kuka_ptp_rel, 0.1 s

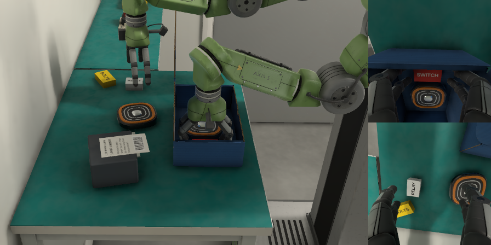R joints -8 10 52 41 134 129 39, 577 -125 92, 0 0 -100, -22 98 0, 126, tips 18 -74 147, 18 74 146, -18 74 147, -18 -74 146. L joints 1 -30 47 92 62 -142 -123, 384 177 49, 0 -10 -99, 100 1 0, 79, tips 18 48 147, 18 -47 146, -18 -47 146, -18 47 146. Torso joints 738. Base. Camera 449 1092 749, -1 -82 -57, -100 0 2

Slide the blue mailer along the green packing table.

L: PTP_REL {A1 1.14, A2 0.09, A3 -0.23, A4 0.06, A5 0.05, A6 -0.06, A7 -1.09}
L: GRIP(79.6)
